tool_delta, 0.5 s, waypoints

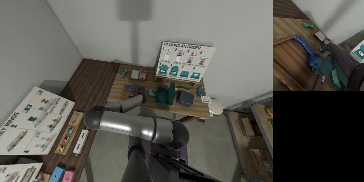R 17 793 418, -1 98 21, -7 -21 97, 54, tips 15 13 125, 24 82 125, 6 82 125, -10 40 66, -22 39 60. Base. Camera 1632, 0 88 48, 100 0 0

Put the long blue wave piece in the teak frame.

R401529387503493536510t500495500i500504500m500504500r500500500l501501500
